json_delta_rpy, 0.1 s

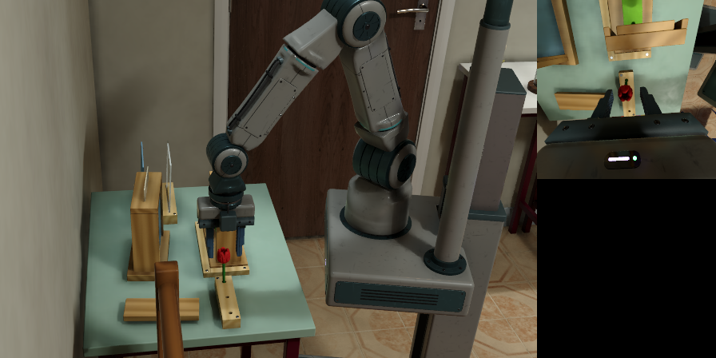R 388 195 107, 0 0 -100, -97 -24 0, 48. Camera 264 1414 993, 3 -86 -50, -100 -6 5

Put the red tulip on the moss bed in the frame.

{"arm": {"position": {"x": 0.5, "y": 0.0, "z": -1.0}}}
